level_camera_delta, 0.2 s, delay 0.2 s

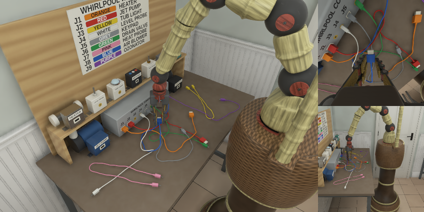R -3 824 877, -1 100 0, 100 1 4, 26. Base. Camera 1777, 0 64 77, 100 1 0

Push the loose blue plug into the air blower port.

R505500521500500500474 B500500500
